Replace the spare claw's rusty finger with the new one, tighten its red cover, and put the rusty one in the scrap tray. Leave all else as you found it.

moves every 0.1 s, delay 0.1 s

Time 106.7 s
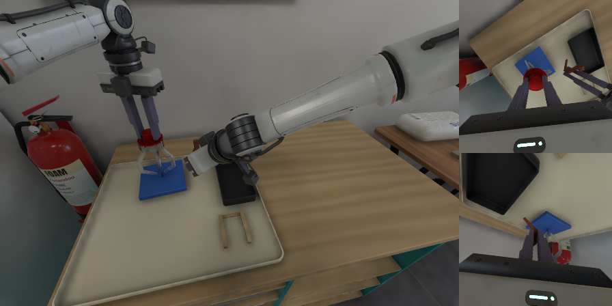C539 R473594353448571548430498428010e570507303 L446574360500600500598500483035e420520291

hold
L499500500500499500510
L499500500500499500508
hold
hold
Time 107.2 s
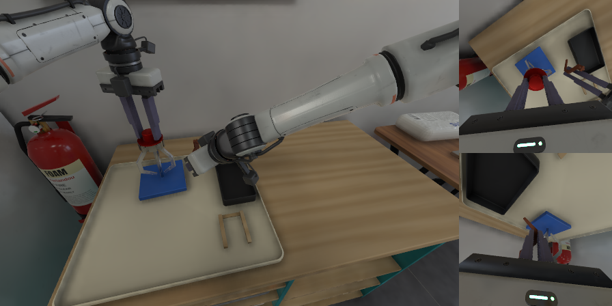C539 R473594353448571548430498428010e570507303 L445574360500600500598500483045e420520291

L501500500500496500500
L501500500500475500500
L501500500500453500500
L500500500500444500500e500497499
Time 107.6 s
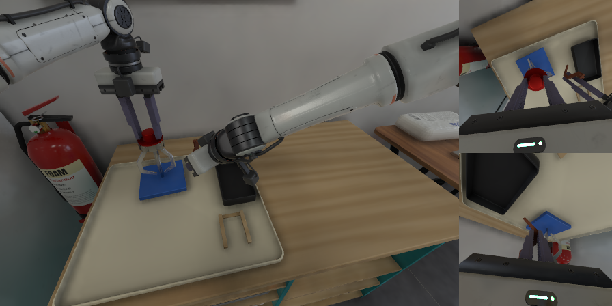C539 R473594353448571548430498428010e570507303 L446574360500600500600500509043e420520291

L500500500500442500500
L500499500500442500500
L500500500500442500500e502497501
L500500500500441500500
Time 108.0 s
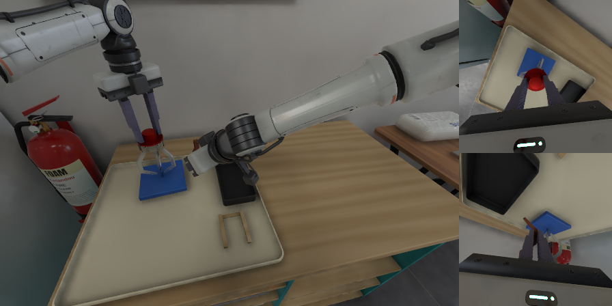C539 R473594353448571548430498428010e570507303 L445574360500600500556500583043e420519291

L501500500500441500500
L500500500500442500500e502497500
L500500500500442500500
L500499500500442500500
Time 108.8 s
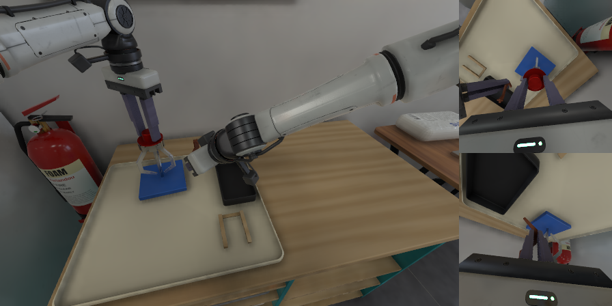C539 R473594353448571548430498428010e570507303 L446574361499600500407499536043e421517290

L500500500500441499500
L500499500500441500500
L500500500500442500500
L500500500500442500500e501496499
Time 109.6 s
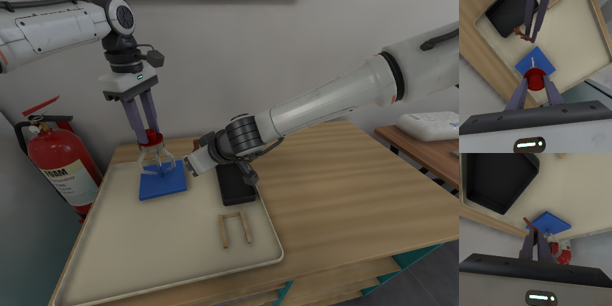C539 R473594353448571548430498428010e570508303 L446574361500600500485500401043e422515290

L500500499500446500500
L500500500500466500500
hold
L501500500
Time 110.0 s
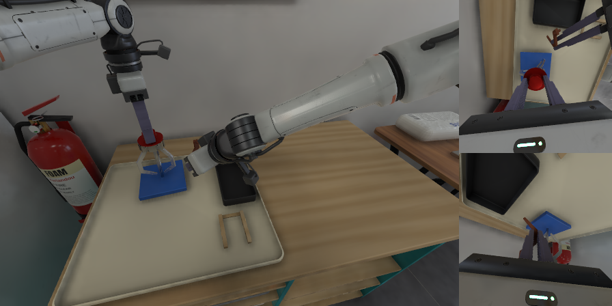C539 R473594353448571548430498428010e570507303 L445574361500600500547500412043e423514289

hold
L500500500500500500460
L500500500500500500460
L500500500500500500460
hold
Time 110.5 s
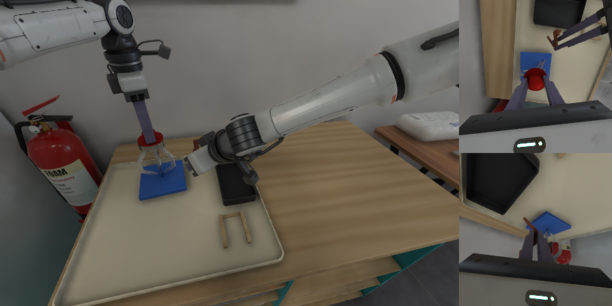C539 R473594353448571548430498428010e570507303 L446574361500600500547500412043e423514290

L500500500500500500462
hold
L500500500500504500500
L500500500500524500500e500498498
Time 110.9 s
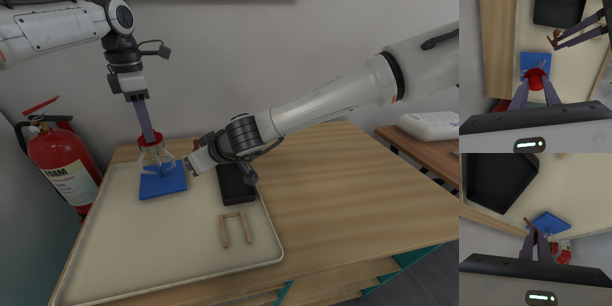C539 R473594353448571548430498428010e570507303 L446574360500600500546500411035e423514290

L500500500500545500500
L500500500500555500500
L500500500500556500500
L500500500500556500500e499501500
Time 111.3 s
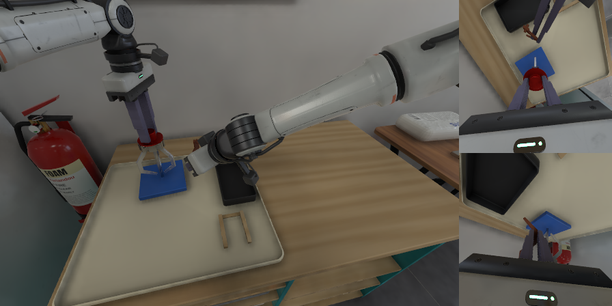C539 R473594353448571548430498428010e570507303 L446574361500600500480500402035e422514290

L500500500500556499500
L500500499500556500500
L500500499500556500500
L500500499500557500500e499501501
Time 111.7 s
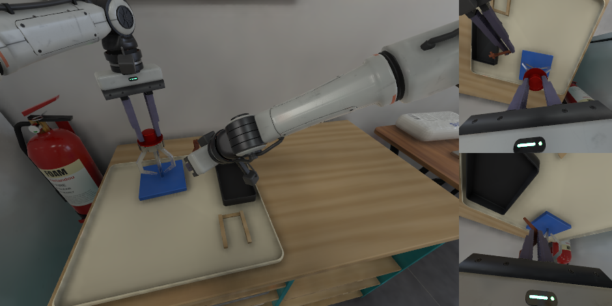C539 R473594353448571548430498428010e570507303 L446574361500600500408500461035e421516290

L500500499500557500500
L499500499500556500500
L499500499499556500500e501502501
L499500499499556500500
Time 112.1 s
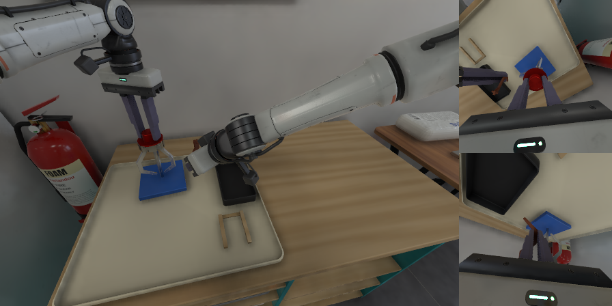C539 R473594353448571548430498428010e570507303 L446574361500600500406500535035e421517290

L499500499500556500500
L499500499500556500500
L499500499500557500500e500500501
L499500500500557500500
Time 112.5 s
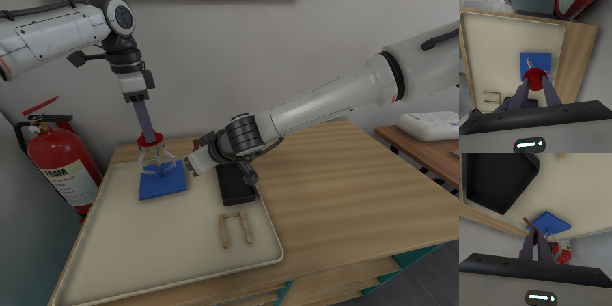C539 R473594353448571548430498428010e570507303 L446574361500600500466500594035e420518290

L499500500500556501500
L499500500500556501500
L499500500500555500500e500500500
L499500500500549500500
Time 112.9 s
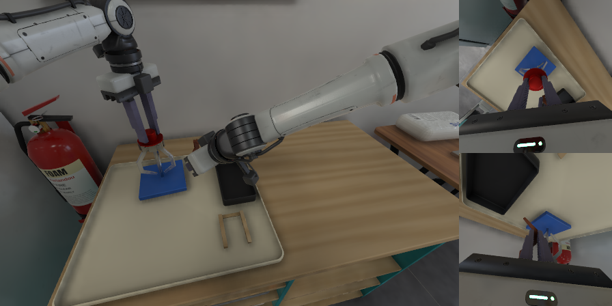C539 R473594353448571548430498428010e570507303 L446574360500600500558500582035e420519291

L499500500500542501500
L499500500500540500500
L499500500500538500500
L499500499500524500500
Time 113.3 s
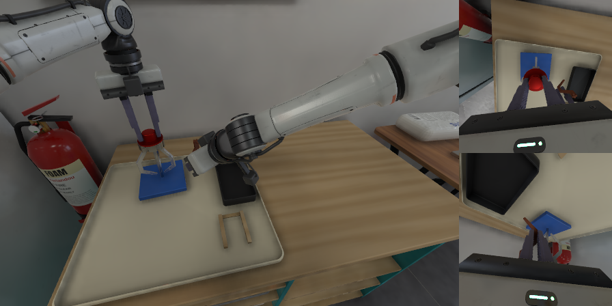C539 R473594353448571548430498428010e570507303 L446574361500600500592500540036e420520291

hold
hold
L499500500500513500500e501497500
L499500500500525500500
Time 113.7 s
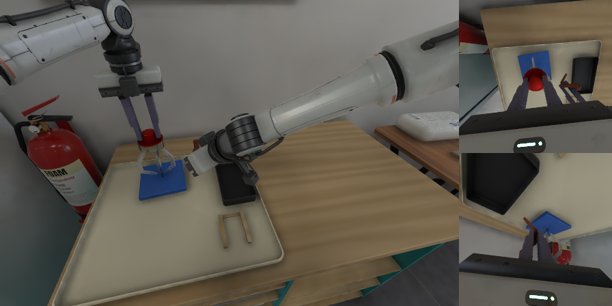C539 R473594353448571548430498428010e570507303 L446574361500600500598499519036e420520291

L499500499500529500500
L499500499500528500500
L499500499500518501500
hold
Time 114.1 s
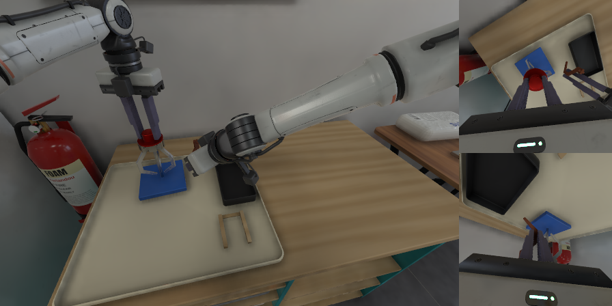C539 R473594353448571548430498428010e570507303 L446574361501600500599499485035e420520291

hold
L499500499500501500521
hold
hold
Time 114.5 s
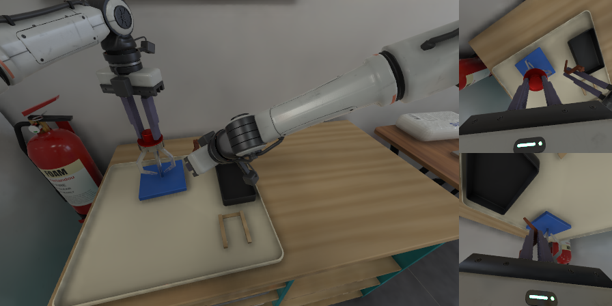C539 R473594353448571548430498428010e570507303 L446574361500600501599500483035e420520291

hold
hold
hold
R500500500499501501500 L501499500
R502500500496506503500 L501494500
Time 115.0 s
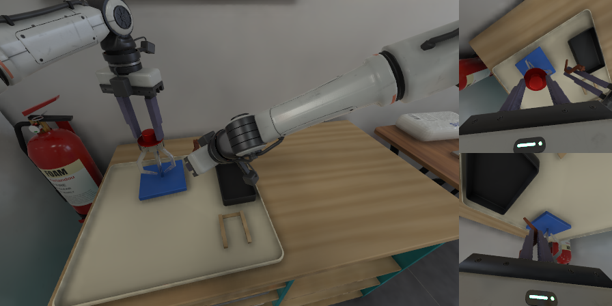C539 R473594353448571548430498428010e570507303 L445574360500600500598500482056e419520291

R506500501493513506500 L500488500
R509499502487523512500 L496480497
R512499504482532517500 L491476492
R515499504480536520500 L478480481e472487486
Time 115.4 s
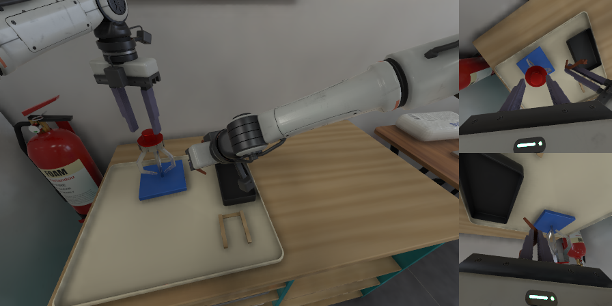C539 R477594354453572551413473459010e575513304 L444566359500600501598500482056e419517290

R515499504481538521500 L466488470e453490478
R514499504481539522500 L459494463e446496471
R515499504482540523500 L458496463499500500500
R516499504483540523500e508516502 L467497471
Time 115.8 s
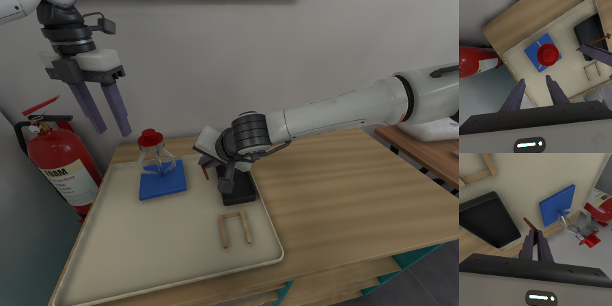C539 R483594356460573555419443516010e580519306 L429562346500600501598500482056e403514281

R515499504484540524500e508513501 L479498480
R515499504485540525500e507515501 L490500490
R516500504486540525500e505516501 L497500497
R515499504487540525500 L500500500
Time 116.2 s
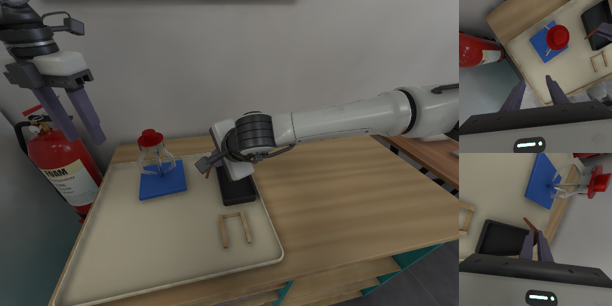C539 R490593358468574560470432568010e584526306 L421562339500600500598500482056e391515273

R515499503488541526500
R515499504489541527500
R515501504490540527500
R515506504492540527500e503517500
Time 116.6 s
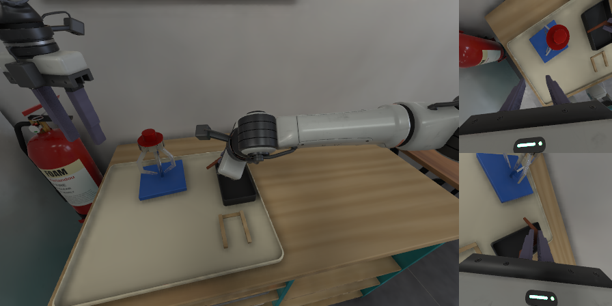C539 R497593359477574563542449575010e586534306 L421562339500600500598500482056e392515273

R515512504493540527500
R515518503494539526500
R514520503495536525500
R510516502497527520500
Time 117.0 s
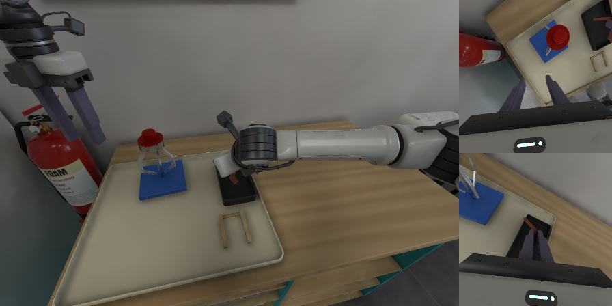C539 R503599361486573567592484537010e587544306 L421562339500600500598500482056e392515273

R507511502498518512500
R503505501499509506500
hold
hold
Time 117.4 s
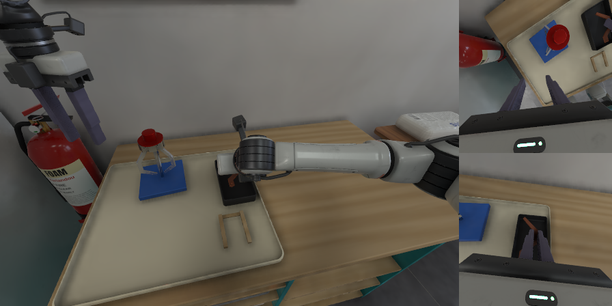C539 R506603361490573568599501514010e587551305 L421562339500600500598500482056e392515273

R499503500499500500500
R499507500498500500500
R498511500498500500500
R498515500497500500500
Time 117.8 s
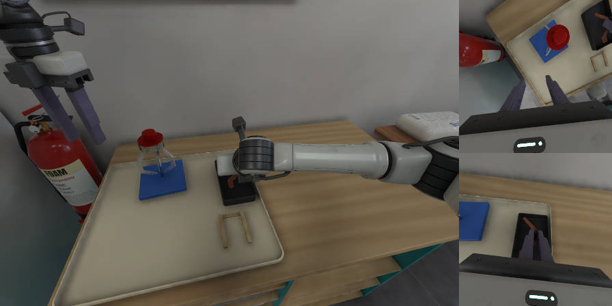C539 R506605362490574566599501514010e587552305 L421562339500600500598500482056e392515273

R498517501496501500500
R498517500497501501500
R498513500498500501500
R499509500498500500500e497500501
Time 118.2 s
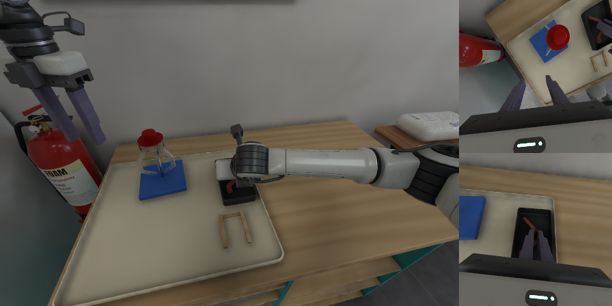C539 R505613362490577563599502513010e585555305 L421562339500600500598500482056e392515273

hold
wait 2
R500500500500500500516
hold
hold
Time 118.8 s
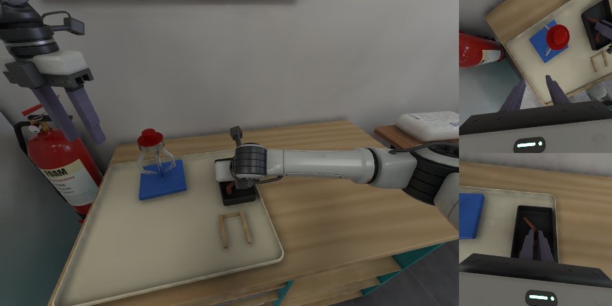C539 R505614362490578562599502513010e584555306 L421562339500600500598500482056e392515273

hold
hold
hold
R500499500
R500495499
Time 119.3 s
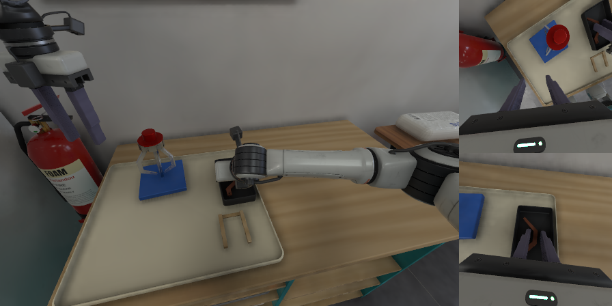C539 R505614362490578562599502513026e584555306 L421562339500600500598500482056e392515273

R500489499
R501481498
R502474496
R506470490
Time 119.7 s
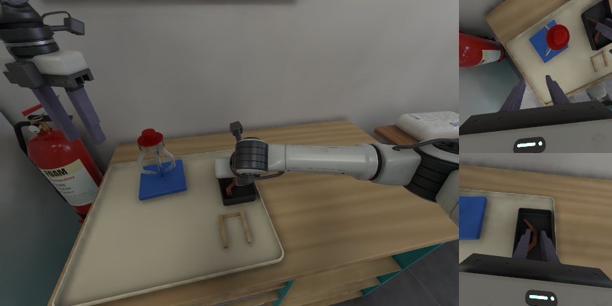C539 R505609361490578562599502513026e585553306 L421562339500600500598500482056e392515273

R512468484
R518469476
R522471472e522482492
R519478477
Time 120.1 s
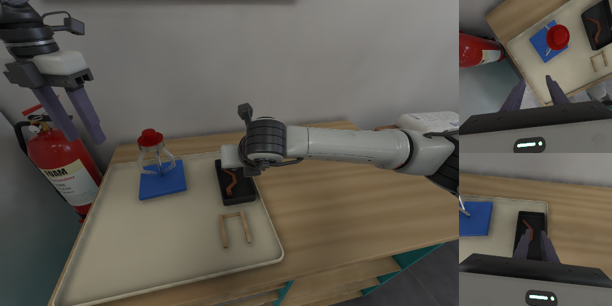C539 R511594352490578562599502513026e594544303 L421562339500600500598500482056e392515273

R513486484
R506494492
hold
hold
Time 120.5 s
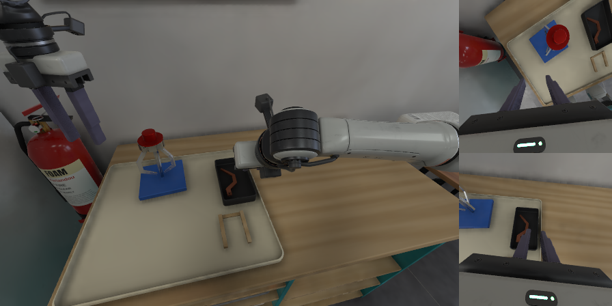C539 R516588346490578562599502513026e597542302 L421562339500600500598500482056e392515273

hold
hold
hold
hold
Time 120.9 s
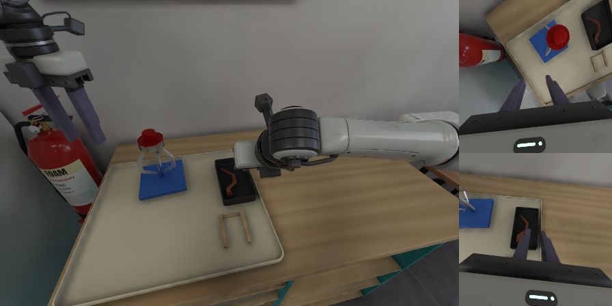C539 R516589347490578562599502513026e597542302 L421562339500600500598500482056e392515273

hold
hold
hold
hold
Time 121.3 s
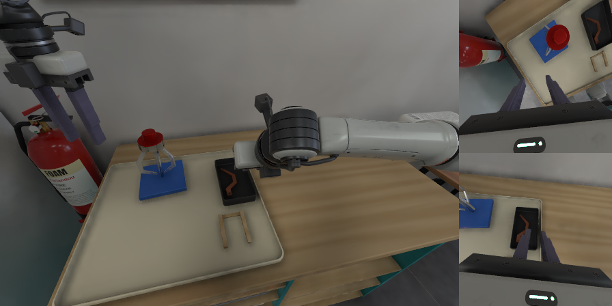C539 R516589347491578562599502513026e597542302 L421562339500600500598500482056e392515273

done
